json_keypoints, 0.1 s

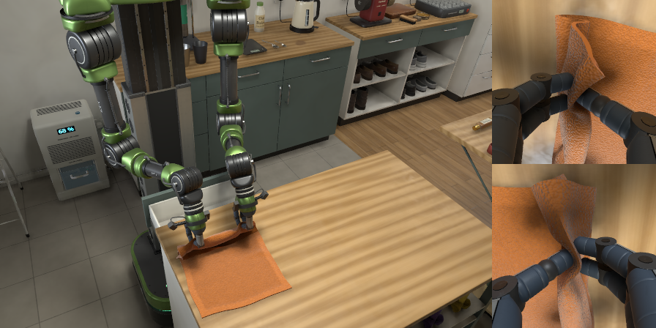R 464 -84 876, -14 0 -99, -99 0 14, 0, tips 0 -8 142, 12 8 143, -12 10 144. L 467 91 877, -14 0 -99, 99 -1 -14, 1, tips 0 9 142, 12 -9 143, -12 -10 144. Base. Camera 1314 -364 1901, -69 37 -62, 46 89 2
{"right": {"points": [480.9, -83.5, 994.7, 473.9, -83.7, 874.5, 454.0, -83.6, 877.3], "thumb": [0.0, -8.3, 141.6], "index": [11.5, 8.0, 143.4], "middle": [-11.5, 10.0, 144.1]}, "left": {"points": [483.2, 90.9, 995.5, 477.0, 91.1, 875.2, 456.2, 91.3, 878.1], "thumb": [0.0, 9.1, 141.9], "index": [11.5, -8.5, 143.4], "middle": [-11.5, -9.5, 143.8]}, "base": [0.0, 0.0, 0.000]}

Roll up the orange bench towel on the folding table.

{"right": {"points": [476.4, -83.5, 997.1, 469.8, -83.7, 876.9, 450.0, -83.6, 879.7], "thumb": [0.0, 14.7, 127.7], "index": [11.5, -9.2, 134.7], "middle": [-11.5, -9.0, 134.6]}, "left": {"points": [478.7, 91.0, 999.4, 472.5, 91.1, 879.1, 452.7, 91.3, 881.8], "thumb": [0.0, -14.2, 128.5], "index": [11.5, 8.6, 135.3], "middle": [-11.5, 9.2, 134.8]}}
